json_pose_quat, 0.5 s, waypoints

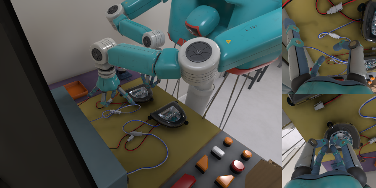R 269 -80 956, 0 1 -100, 60 -80 0, 12, tips 0 -13 123, 13 0 123, 0 13 123, -13 0 123. L 478 -44 965, 0 0 -100, -70 -71 0, 33, tips 0 23 111, 92 0 112, 0 -24 111, -96 0 108. Base. Camera 621 439 1403, -39 -67 -63, -87 48 3
{"right": {"position": [0.269, -0.080, 0.956], "rotation": [0.003, -0.949, -0.314, -0.002], "gripper": 0.012, "thumb": [0.000, -0.013, 0.123], "index": [0.013, 0.000, 0.123], "middle": [0.000, 0.013, 0.123], "ring": [-0.013, 0.000, 0.123]}, "left": {"position": [0.478, -0.044, 0.965], "rotation": [0.000, 0.926, -0.378, -0.002], "gripper": 0.033, "thumb": [0.000, 0.023, 0.111], "index": [0.092, 0.000, 0.112], "middle": [0.000, -0.024, 0.111], "ring": [-0.096, 0.000, 0.108]}, "base": [0.000, 0.000, 0.000]}

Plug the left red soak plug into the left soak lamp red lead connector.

{"right": {"position": [0.270, -0.064, 0.957], "rotation": [-0.006, -0.936, -0.351, -0.002], "gripper": 0.013, "thumb": [0.000, -0.013, 0.122], "index": [0.012, 0.000, 0.123], "middle": [0.000, 0.013, 0.124]}, "left": {"position": [0.475, -0.015, 0.965], "rotation": [0.006, 0.938, -0.346, -0.015], "gripper": 0.034, "thumb": [0.000, 0.023, 0.112], "index": [0.096, 0.000, 0.108], "ring": [-0.096, 0.000, 0.109]}, "base": [-0.004, 0.001, -0.018]}
